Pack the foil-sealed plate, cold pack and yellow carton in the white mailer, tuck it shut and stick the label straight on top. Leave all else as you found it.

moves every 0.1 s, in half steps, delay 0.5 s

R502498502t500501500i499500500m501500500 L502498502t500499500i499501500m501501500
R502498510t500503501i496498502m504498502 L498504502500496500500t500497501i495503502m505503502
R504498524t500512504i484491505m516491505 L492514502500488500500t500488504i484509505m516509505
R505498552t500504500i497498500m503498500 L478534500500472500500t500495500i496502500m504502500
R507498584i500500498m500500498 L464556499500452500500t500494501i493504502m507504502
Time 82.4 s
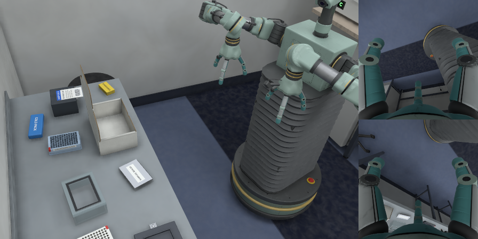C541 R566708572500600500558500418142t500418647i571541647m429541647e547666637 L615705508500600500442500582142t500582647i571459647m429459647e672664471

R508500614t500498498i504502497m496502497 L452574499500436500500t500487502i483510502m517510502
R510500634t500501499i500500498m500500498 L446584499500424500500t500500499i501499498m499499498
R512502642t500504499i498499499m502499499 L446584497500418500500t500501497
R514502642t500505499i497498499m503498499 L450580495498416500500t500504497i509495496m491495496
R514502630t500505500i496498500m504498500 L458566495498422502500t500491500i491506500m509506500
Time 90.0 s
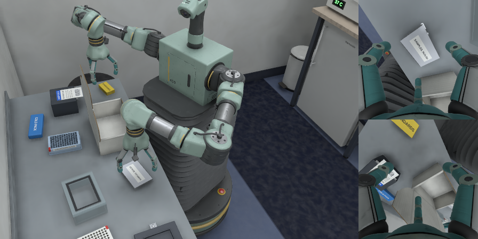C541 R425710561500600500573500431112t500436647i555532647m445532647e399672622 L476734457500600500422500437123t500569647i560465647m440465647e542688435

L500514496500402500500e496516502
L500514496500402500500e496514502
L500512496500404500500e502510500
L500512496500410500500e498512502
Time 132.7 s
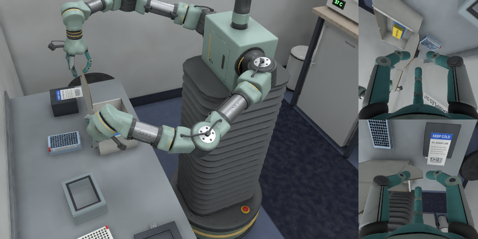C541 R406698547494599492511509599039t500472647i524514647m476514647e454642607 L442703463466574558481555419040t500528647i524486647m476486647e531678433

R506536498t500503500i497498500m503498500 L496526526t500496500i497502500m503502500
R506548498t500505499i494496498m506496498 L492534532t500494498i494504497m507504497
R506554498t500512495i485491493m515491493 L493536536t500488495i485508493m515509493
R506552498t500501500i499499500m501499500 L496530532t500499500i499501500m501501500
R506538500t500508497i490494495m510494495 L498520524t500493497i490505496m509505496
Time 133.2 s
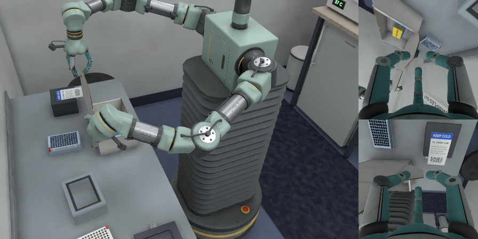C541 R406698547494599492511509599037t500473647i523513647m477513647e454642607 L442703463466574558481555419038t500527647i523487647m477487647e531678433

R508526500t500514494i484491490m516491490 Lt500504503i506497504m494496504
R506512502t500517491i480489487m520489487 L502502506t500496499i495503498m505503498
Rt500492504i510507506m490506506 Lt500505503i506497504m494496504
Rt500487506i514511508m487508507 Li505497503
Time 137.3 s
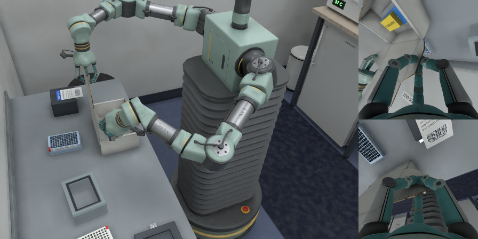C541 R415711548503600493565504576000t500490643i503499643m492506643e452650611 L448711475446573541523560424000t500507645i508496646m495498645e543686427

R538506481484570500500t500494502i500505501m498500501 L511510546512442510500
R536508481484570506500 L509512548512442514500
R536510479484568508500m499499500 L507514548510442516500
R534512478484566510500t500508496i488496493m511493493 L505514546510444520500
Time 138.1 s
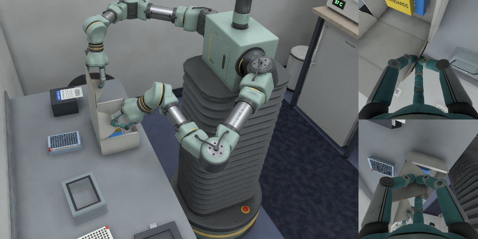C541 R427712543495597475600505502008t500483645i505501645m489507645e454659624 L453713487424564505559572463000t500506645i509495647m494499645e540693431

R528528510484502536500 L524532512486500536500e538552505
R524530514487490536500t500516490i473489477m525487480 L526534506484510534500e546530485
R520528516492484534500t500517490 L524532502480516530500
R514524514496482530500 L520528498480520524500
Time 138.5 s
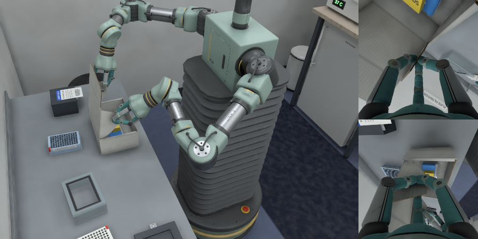C541 R431715541481594471596512475001t500489642i504498643m490504644e454663626 L453715492417555488556580479000t500506645i509495647m494498645e534700439

R510520514500482524500 L516524496482520518500
R508514510500484518500t500517490i472489477 L512518496486516512500
R506510508500488512500i472488477 L508512498490512508500
L506508500
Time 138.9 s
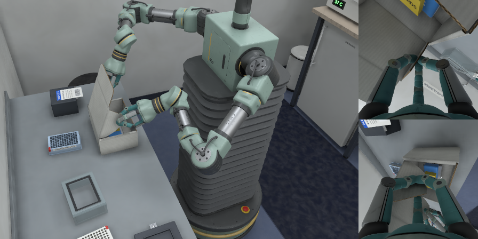C541 R435719542463585463592528472001t500489642i504498643m490504644e456668633 L456719494409537483541587473000t500506645i509495647m495498645e538710442

R502502502500498504500
hold
hold
hold
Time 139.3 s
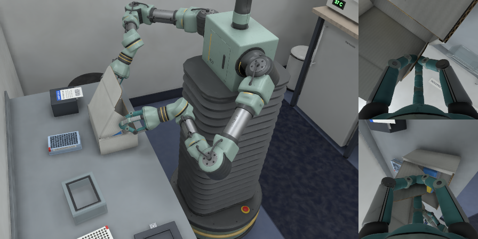C541 R436722544455579459589540481001t500489642i504498643m491504644e459672638 L459723493404526489528588461000t500506645i509495647m495498645e545710437

hold
Rt500515492i475490480m522489483
Rt500506498i489498492m511495493
Rt500495503i507508501m497503501
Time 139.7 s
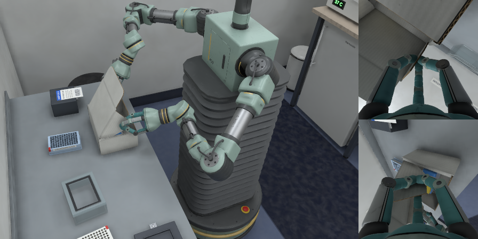C541 R436723544454579459589542481001t500489642i504498643m491504644e459672639 L459723493404525490527587459000t500506645i509495647m495498645e546710436

Rt500491504i514512503m492506503
Rt500491503m490507503
Ri510509503m492505502
Ri506507502m497502501
hold
Rt500497500i505506501m498501500
Ri504505500
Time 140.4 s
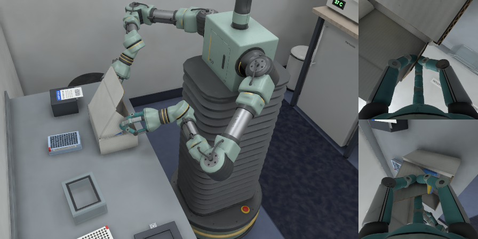C541 R436723544454579458589542481009t500485645i509502644m489506644e459673639 L459723493404525490527587459000t500506645i509495647m494498645e546710436

hold
Ri499500499
R504494502t500497500i500499500m497502500
R506490502i500498500
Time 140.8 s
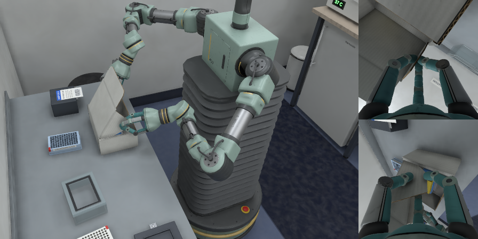C541 R436723544454579458589542481027t500479647i520511647m482511647e459673639 L459723493404525490527587459000t500506645i509495647m494498645e546710436

R514476506t500495500i503500500m495503500
R528458510t500496500
R538440519502498500500t500494500i504502500m495503500
R544426527504496498500t500496500
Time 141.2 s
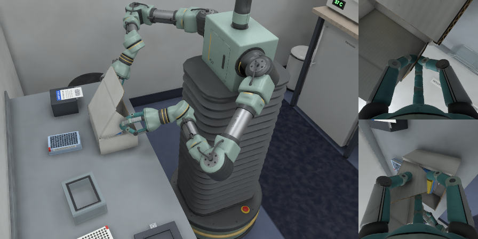C541 R436723544454579458589542481034t500476647i523515647m479512647e459673639 L459723493404525490527587459000t500506645i509495647m494498645e546710436

R540418533508494496500t500495500i505503500m495503500
R536410534514492494500t500496500
R528406530518488492500t500494500i505503500m495503500
R522402522522486490500t500496500
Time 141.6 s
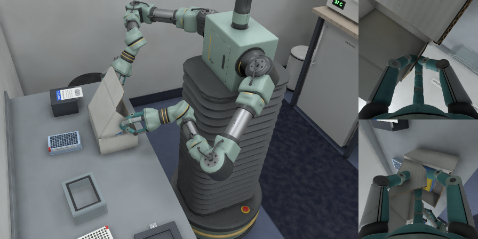C541 R439717546454579458589542482043t500470647i525515647m475515647e459670640 L459723493404525490527587459000t500506645i509495647m494498645e546710436

R516400506524484490500t500494500i505503500m495503500
R508400488524484490500t500496500
R502404466524482492500t500495500i505503500m495503500
R497412448524482492500
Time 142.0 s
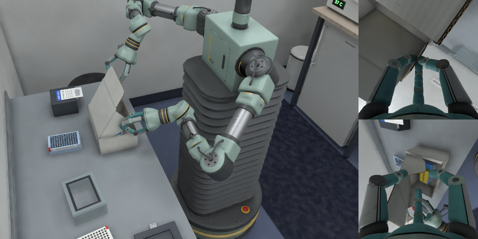C541 R444706550457581461590541486053t500465647i530517647m470517647e460663643 L459723493404525490527587459000t500506645i509495647m494498645e546710436

R491424432524482494500t500494500i505503500m495503500
R487438420522482494500t500496500m496502500
R485452412520484496500t500494500i506503500m495503500
R485466406518484498500m496502500
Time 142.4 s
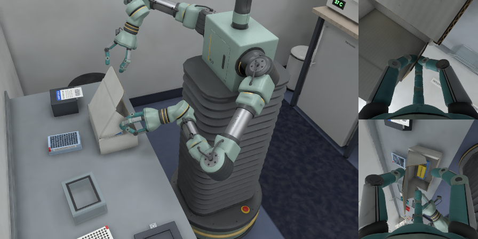C541 R447689551466589469593537501066t500459647i535520647m465521647e459647637 L459723493404525490527587459000t500506645i509495647m494498645e546710436

R487478402516484500500t500494500i506503500m495503500
R489492400514484500500m496502500
R493504402514484500500
R499516406512484502500m498501500
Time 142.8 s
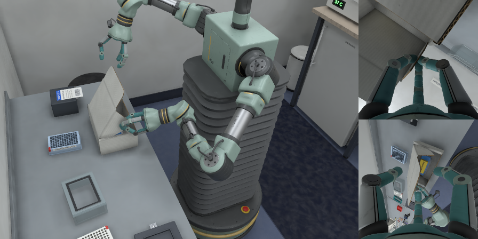C541 R445678539471593478593532515077t500453647i540523647m460523647e457636621 L459723493404525490527587459000t500506645i509495647m494498645e546710436

R505526414510486504500
R511534426508488504500
R517536446508490502500
R526536468506492500500
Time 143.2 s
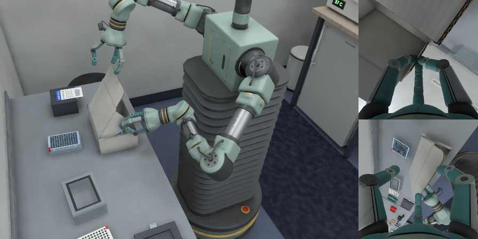C541 R443676523474595484592530527088t500448647i545526647m455526647e457631602 L459723493404525490527587459000t500506645i509495647m495498645e546710436

R532536488504494496500
R536536505506498488500
R534540510508500480500
R530546512510500474500
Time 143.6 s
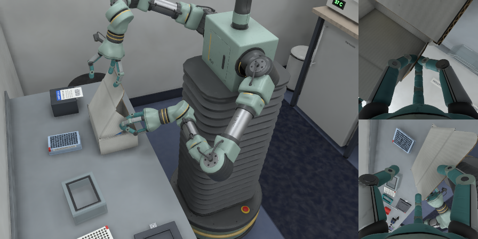C541 R444680511473596488589529534089t500447647i546526647m454526647e458631590 L459723493404525490527587459000t500506645i509495647m495498645e546710436

R524550510510500472500i500501500
R518556510510500472500
R512560508510500476500m500504501
R504562506510500480500m500505501 L500492498500500502500m528515475
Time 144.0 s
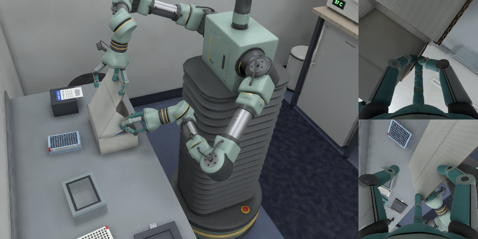C541 R449687509478597491590523538089t500447647i546526647m454526647e458634584 L459723493404525490527587459000t500506645i509495647m495498645e546710436

R498562502508498484500m500506501
R490562498508498486500m500506501
R486556496506498488500 L500490500
R486546496506500490500
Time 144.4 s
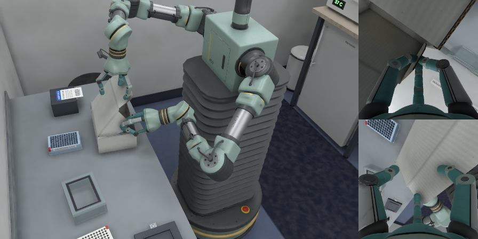C541 R452694510492600496592509539088t500447647i545526647m454523646e457638583 L459724493404526490527587459000t500507645i510497647m495499645e546710436

R488532498504500492500m499501500
R492520498500500496500m500498500
Ri498496501m500497500
Ri498494501
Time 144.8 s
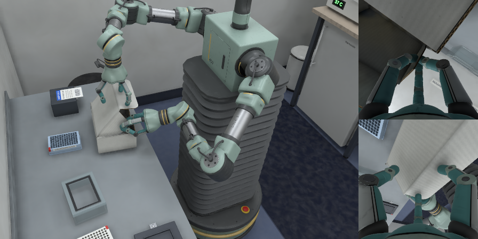C541 R452703510502600500592498539090t500447647i547526646m455527647e456644581 L459724493404525490527587459000t500507645i510497647m495499645e546710436

Ri497493501
hold
Ri497493500
Ri497493500
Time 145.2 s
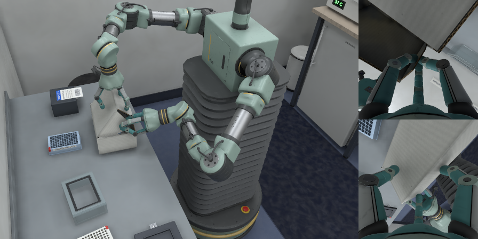C541 R450708509507600504592492539093t500447647i547531646m454528647e456648577 L459723492404525490527587459000t500507645i510497647m495499645e546710436

hold
hold
Ri497494500
hold
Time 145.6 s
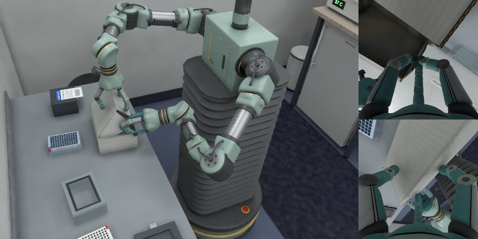C541 R450708509507600504592492539091t500447647i547529647m454527647e456648577 L459723493404525490527587459000t500507645i509497647m495499645e546710436

Ri496493500 Lt500481488i472514478m523511481
Lt500494496i486506491m509503493
Lt500505500i500498498m496496500
Lt500507501i503497499m493495501
Li503496500m494495502
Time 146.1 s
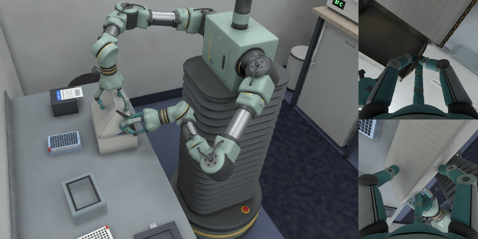C541 R450708509507600504592492539091t500447647i547527647m454527647e456648577 L459723493404525490527587459000t500507645i509496647m495499645e546710436

Ri496494500 Lt500506502i503496500m495496502
Lt500507501i503497500m496497501
Ri495495500 Lt500507501i502499500
Lt500504500
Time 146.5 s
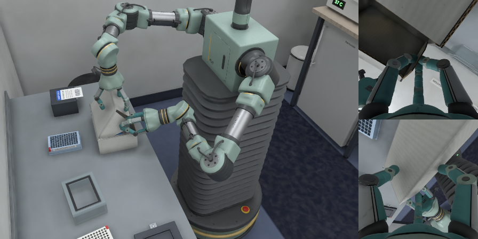C541 R450708509507600503592492539091t500447647i547526647m454527647e456648577 L459723493404525490526588459003t500509645i511495647m493497645e546710436

L502498502t500502500i503499500m497498500
L512494504m497498500
Ri496496500 L526492508t500501500i503498500m497498500
L542490507496506492500t500503500i504498500m496498500
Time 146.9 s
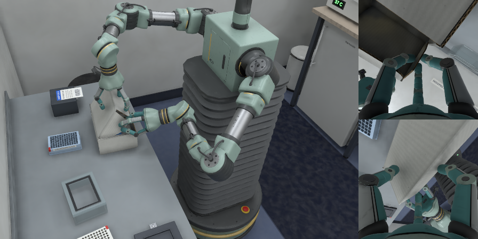C541 R450708509507600503592493539090t500447647i547526647m454527647e456648577 L459723493404525490526588459015t500516647i513492646m487493646e546710436

L554490501492514484500t500502500i503499500e520466466
L548492483486526470500t500505500i505497500m495497500
L534498466481536456500t500502500i502499500m498499500
Ri496497500 L513502452475542446500t500506500i505497500m495497500
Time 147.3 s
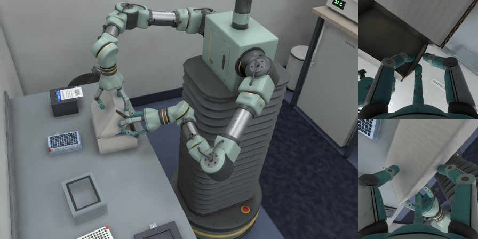C541 R450708509507600503592492539090t500447647i546526647m454527647e456648577 L460723493404525490526587459023t500520647i516491646m484491646e547710436

L497504448473544444500t500502500i502499500m498499500
L479504450475544446500t500506500i506497500m494497500
L469502454477542450500t500502500i502499500m498499500
L459502459479540454500t500507500i506496500m494496500
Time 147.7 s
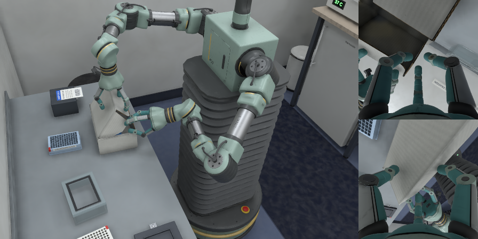C541 R450708509507600503592493539090t500447647i546526647m454527647e456648577 L467723493406534497532582453031t500524647i520488646m480488646e550701429

L453502463481540460500t500502500i502499500m498499500
L448502469483540464500t500507500i506496500m494496500
Ri497496500 L448504471482538468500t500502500i502499500m498499500
L446504477482538472500t500507500i507496500m493496500
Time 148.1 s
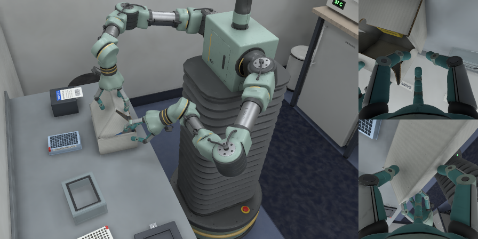C541 R450708509507600503592493539090t500447647i545526647m454527647e456648577 L467725486420559510540565435039t500528647i524487646m476487646e552682421

L444508479482540474500t500502500i502499500m498499500
L440510481484544474500t500507500i507496500m493496500
Ri498496500 L436512483484550476500
L432518489482556478500
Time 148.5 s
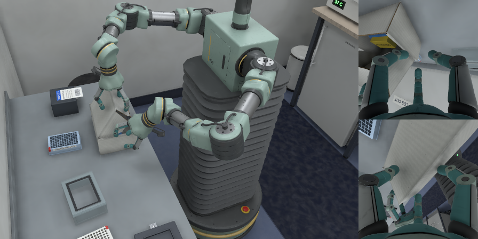C541 R450708509507600503592493539090t500447647i545526647m454527647e456648577 L461727479440578518537547420049t500533647i528484646m472484647e546665422

L430522495482564482500
L432528503480568488500
L440532509482572492500
L454530513484564498500
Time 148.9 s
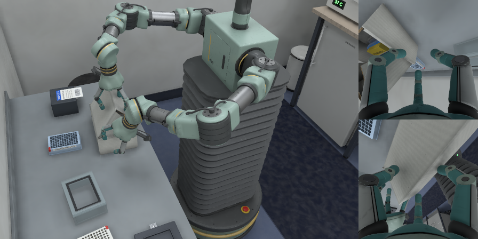C541 R450708509507600503592493539090t500447647i545526647m454527647e456648577 L451729474460589522523533408063t500540647i534480646m466480647e533658430

L470524514488550500500
L484516510492530502500
Ri499496501
hold
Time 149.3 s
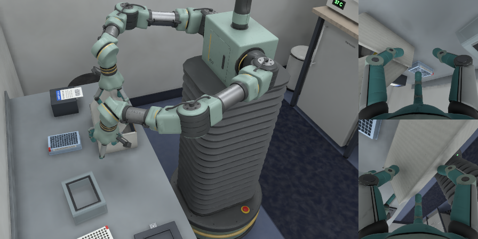C541 R450708509507600503592493539090t500447647i545526646m454527647e456648577 L439733473478595524492522403070t500543647i537479646m463479647e518664443

hold
Ri500497500
hold
L504498504
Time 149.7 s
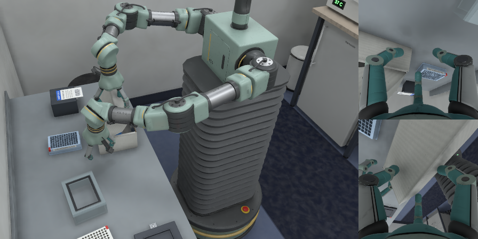C541 R450708509507600503592493539090t500447647i545526646m454527647e456648577 L434737474485596523467517407070t500543647i537479646m463479647e513668450

L508502508
L512506514
R498500502500500498500 L520512522
R498504502502502494500i500497500 L524514524500502500500e506502494
R498508502504506484500 L526510520
R498514502506508476500i501497500 L520504514
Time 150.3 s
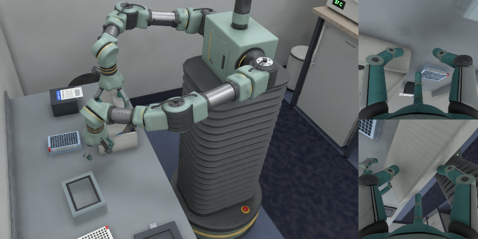C541 R450708509507600503592493539090t500447647i545526647m454527647e456648577 L434738475485596522465516408070t500543647i537479646m463479647e512669450

R500520502508508476500
R504524502506508482500
R510528504500504498500i500497500 L504498502
R514532508494502514500
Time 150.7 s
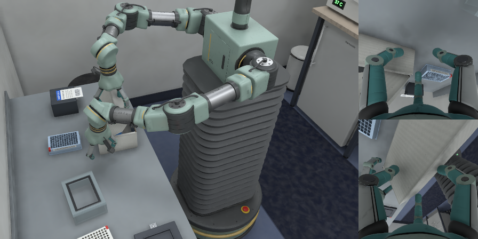C541 R450709509509600504592490538090t500447647i545526647m454527647e456649576 L437740478485596522465516408070t500543647i537479646m463479647e514669448

R520536510490500526500
R524538512488500532500m500498499 Lm501499500
R526540512487500536500
R524542510487500538500i498496500
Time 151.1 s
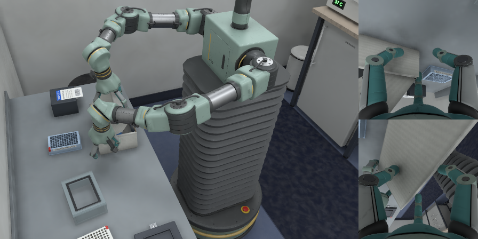C541 R450712509521597508592477533091t500447647i547527647m454527647e457651573 L438740479485596523465516408070t500543647i537479646m462479647e515668448

R522542510487500538500m500497500
R520540508488500534500m500497500
R516532506490500526500
R510524504492500518500 Lm502498500
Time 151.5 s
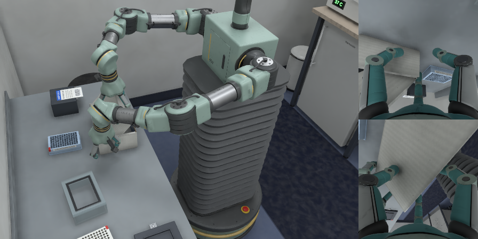C541 R453716510510599504594489533091t500447646i547527647m454528647e455654578 L439740479485596523465516408070t500543647i537479646m462479647e515669447

hold
Ri498497500
Rm501497500
R500502502
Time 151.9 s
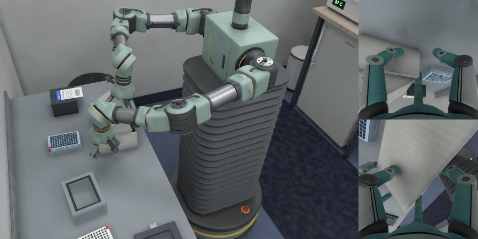C541 R456722511489599497594512533091t500447646i546527646m454527646e454656583 L439740479485596523465516408070t500543647i537479646m462479647e515669448

Lm502498500
hold
R500502502500500494500t500502500 L502498502498500500500
R502502502502500490500i497498500
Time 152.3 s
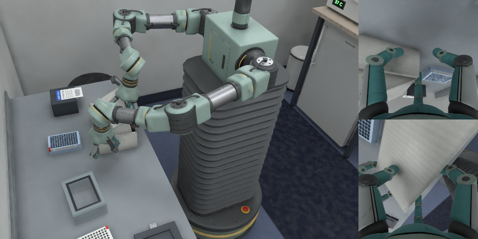C541 R457725512481598493592521533091t500446646i546526646m454527646e453658583 L439740479485596523465516408070t500543647i537479646m462479647e515669448

R504504504506500480500
R506508506510500470500 Lm502498500
R508514506513500462500t500503501
R508518504513502460500t500503501
R508522504513502464500t500503501i500498501m501498501
R506522504510500470500
